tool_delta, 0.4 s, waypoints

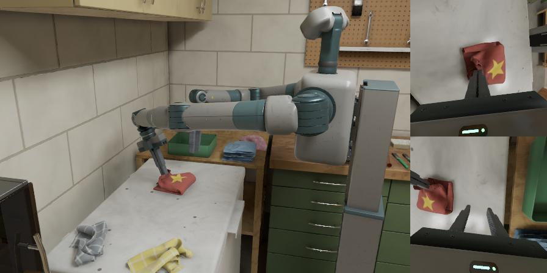R -49 565 1558, -7 99 -16, 40 17 90, 50. L -177 606 1378, 37 92 -16, 84 -40 -37, 2. Base. Camera 665, 0 30 95, 100 -1 0

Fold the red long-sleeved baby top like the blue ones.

R500500500 L500492507499499500498 B500500500
